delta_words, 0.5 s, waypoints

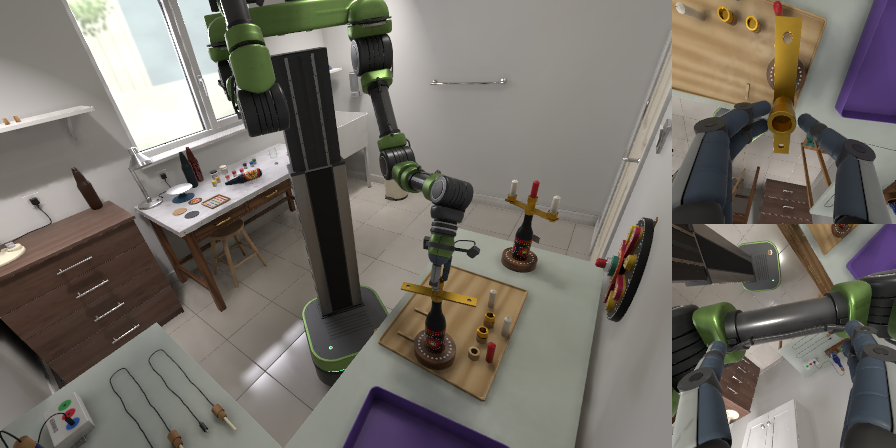R -242 34 902, 0 100 0, 28 0 -96, 126, tips 0 -75 146, 12 74 147, -12 74 147. L 192 594 615, -1 100 3, -48 3 -88, 30, tips 0 24 145, 12 -23 147, -12 -24 147. Base. Camera 1662, -7 53 85, 99 13 0

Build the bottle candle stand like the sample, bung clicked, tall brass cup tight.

R near 1 L down 1 away 1 tipaway 0 open 3t500502501i500498500m500499500 B500500500
